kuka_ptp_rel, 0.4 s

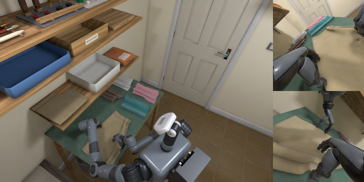R joints 26 24 -72 117 -9 -91 78, 422 48 37, 6 0 -100, 100 6 6, 79, tips 17 -1 123, 28 94 125, 6 94 125, -17 95 121. L joints 41 26 -28 75 66 -72 -44, 648 107 40, 0 0 -100, -33 94 0, 65, tips 16 -6 124, 27 -87 125, 6 -88 125, -16 -88 121. Torso joints 620. Base. Camera -129 474 1365, 48 -51 -71, -68 -73 7

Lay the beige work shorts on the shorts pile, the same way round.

R: PTP_REL {A1 -0.33, A2 0.60, A3 -0.54, A4 -1.47, A5 -0.82, A6 2.90, A7 0.29}
R: GRIP(79.6)
L: PTP_REL {A1 -0.18, A2 -0.44, A3 -0.35, A4 -1.34, A5 0.22, A6 0.72, A7 -1.50}
L: GRIP(66.4)
